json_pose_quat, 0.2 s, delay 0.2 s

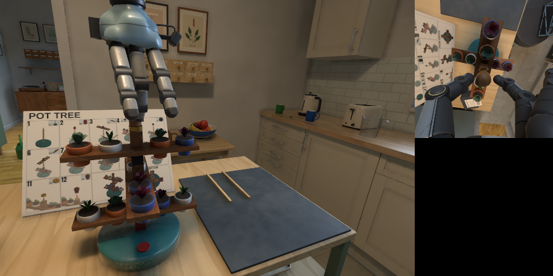R 706 251 327, -1 0 -100, -99 11 1, 41, tips 0 -34 176, 30 124 157, 0 31 178, -30 125 157. Camera 285 389 399, 75 -59 -29, -60 -80 5
{"arm": {"position": [0.706, 0.251, 0.327], "rotation": [0.007, 0.666, -0.745, -0.003], "gripper": 0.041, "thumb": [0.000, -0.034, 0.176], "index": [0.030, 0.124, 0.157], "middle": [0.000, 0.031, 0.178], "ring": [-0.030, 0.125, 0.157]}}

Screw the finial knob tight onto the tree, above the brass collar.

{"arm": {"position": [0.706, 0.252, 0.328], "rotation": [0.006, 0.661, -0.750, -0.003], "gripper": 0.032, "thumb": [0.000, -0.028, 0.176], "middle": [0.000, 0.025, 0.178]}}
